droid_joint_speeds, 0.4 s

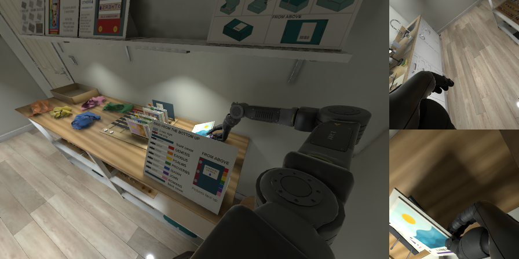R joints 74 97 -89 100 105 -53 141, 398 -498 142, 74 51 -45, -35 -28 -89, 0, tips 16 40 124, 24 55 126, 7 55 125, -10 43 56, -22 42 51. L joints 101 94 -61 141 83 -106 70, 276 380 343, 0 0 -100, -87 -50 0, 96, tips 15 12 123, 21 -106 124, 4 -106 125, -13 -107 122, -28 -104 102. Torso joints 375. Base. Head -43 39. Camera 53 -60 619, 57 -53 -62, -68 -73 0

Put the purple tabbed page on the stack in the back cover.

[-0.08, -0.29, -0.02, -0.06, -0.04, 0.16, 0.43, 1.00, 0.000, 0.000, 0.000, 0.000, 0.000, 0.000, 0.000, 0.000, 0.000, 0.000, 0.000, 0.000, 0.000, 0.000, 0.000, 0.00, 0.00, 0.00, 0.00, 0.00, 0.00, 0.00, 0.00, 0.000, 0.000, 0.000, 0.000, 0.000, 0.000, 0.000, 0.000, 0.000, 0.000, 0.000, 0.000, 0.000, 0.000, 0.000, 0.000, 0.000, 0.000, 0.000, 0.00, 0.00]
